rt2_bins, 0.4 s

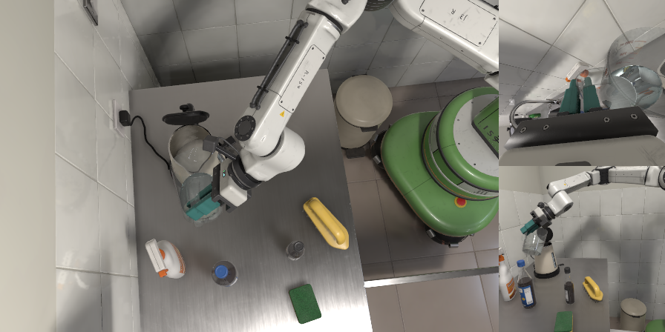R 961 -202 311, 85 -4 -52, -40 -70 -59, 12. Camera 941 -1 1249, -12 -23 -97, -85 53 -1

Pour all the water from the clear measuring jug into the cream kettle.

0 135 117 130 132 126 132 255
